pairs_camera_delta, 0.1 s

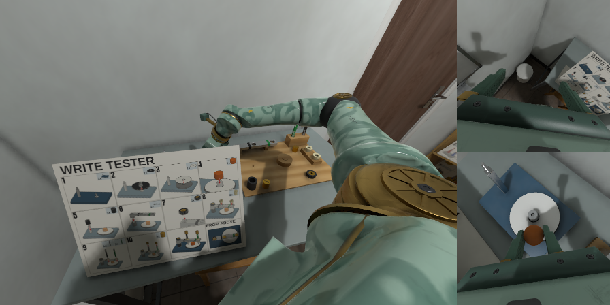R -94 4 626, -49 51 70, 37 -60 71, 37. L -464 174 -59, -39 19 90, 78 -44 44, 110. Base. Head -43 41. Camera 503, 0 -76 -65

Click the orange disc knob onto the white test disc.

R: position x=-5 y=-1 z=-1 rotation rx=+0.0 ry=-0.7 rz=-0.2 grip=-10 | L: position x=+1 y=+0 z=+0 rotation rx=+0.0 ry=+0.0 rz=+0.0 | base forward=+0 left=+0 turn_left=+0.0
